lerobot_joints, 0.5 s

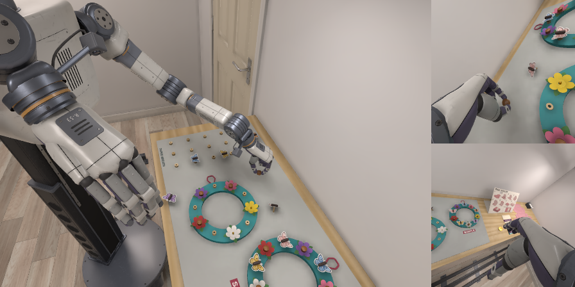R joints 95 58 -67 132 -107 105 -101, 450 -221 506, 0 0 -100, 98 -21 0, 96, tips 15 -12 123, 21 106 124, 4 106 125, -13 107 122, -28 104 102. L joints 27 27 -34 78 16 -56 34, 626 249 81, 0 0 -100, -100 -8 0, 5, tips 15 -32 124, 16 -59 126, 7 -44 66, -10 -40 58, -21 -41 53. Torso joints 890. Base. Camera 649 -390 800, -22 70 -68, 95 30 0
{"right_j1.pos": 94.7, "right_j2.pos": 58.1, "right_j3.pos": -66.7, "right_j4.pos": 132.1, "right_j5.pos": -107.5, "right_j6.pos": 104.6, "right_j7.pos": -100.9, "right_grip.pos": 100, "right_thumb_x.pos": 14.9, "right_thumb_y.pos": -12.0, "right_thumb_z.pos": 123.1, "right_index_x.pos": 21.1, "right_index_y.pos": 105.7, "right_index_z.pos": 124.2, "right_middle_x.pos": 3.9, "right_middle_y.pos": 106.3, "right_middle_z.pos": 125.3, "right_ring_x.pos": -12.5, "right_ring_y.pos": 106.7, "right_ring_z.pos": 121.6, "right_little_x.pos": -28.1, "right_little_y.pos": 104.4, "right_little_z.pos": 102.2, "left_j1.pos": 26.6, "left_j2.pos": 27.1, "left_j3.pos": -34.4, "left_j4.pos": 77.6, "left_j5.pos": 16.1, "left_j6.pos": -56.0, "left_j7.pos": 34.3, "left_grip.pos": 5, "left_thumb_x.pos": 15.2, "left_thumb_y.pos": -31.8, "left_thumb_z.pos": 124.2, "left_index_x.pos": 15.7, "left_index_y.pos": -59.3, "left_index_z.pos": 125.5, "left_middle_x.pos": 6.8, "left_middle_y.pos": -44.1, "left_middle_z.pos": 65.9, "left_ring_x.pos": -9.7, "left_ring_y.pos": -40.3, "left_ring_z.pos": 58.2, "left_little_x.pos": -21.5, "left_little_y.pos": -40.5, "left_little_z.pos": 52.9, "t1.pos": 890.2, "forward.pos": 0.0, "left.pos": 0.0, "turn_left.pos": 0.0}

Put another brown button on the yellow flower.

{"right_j1.pos": 94.7, "right_j2.pos": 58.1, "right_j3.pos": -66.7, "right_j4.pos": 132.1, "right_j5.pos": -107.4, "right_j6.pos": 104.6, "right_j7.pos": -100.9, "right_grip.pos": 100, "right_thumb_x.pos": 14.9, "right_thumb_y.pos": -12.0, "right_thumb_z.pos": 123.1, "right_index_x.pos": 21.1, "right_index_y.pos": 105.6, "right_index_z.pos": 124.3, "right_middle_x.pos": 3.9, "right_middle_y.pos": 106.3, "right_middle_z.pos": 125.3, "right_ring_x.pos": -12.6, "right_ring_y.pos": 106.7, "right_ring_z.pos": 121.6, "right_little_x.pos": -28.2, "right_little_y.pos": 104.3, "right_little_z.pos": 102.2, "left_j1.pos": 28.9, "left_j2.pos": 14.2, "left_j3.pos": -39.3, "left_j4.pos": 74.6, "left_j5.pos": 4.2, "left_j6.pos": -61.7, "left_j7.pos": 43.3, "left_grip.pos": 0, "left_thumb_x.pos": 16.0, "left_thumb_y.pos": -43.3, "left_thumb_z.pos": 120.6, "left_index_x.pos": 17.5, "left_index_y.pos": -48.0, "left_index_z.pos": 121.9, "left_middle_x.pos": 6.8, "left_middle_y.pos": -44.6, "left_middle_z.pos": 63.2, "left_ring_x.pos": -9.7, "left_ring_y.pos": -41.3, "left_ring_z.pos": 56.7, "left_little_x.pos": -21.3, "left_little_y.pos": -41.1, "left_little_z.pos": 51.8, "t1.pos": 889.9, "forward.pos": 0.0, "left.pos": -0.1, "turn_left.pos": 0.0}
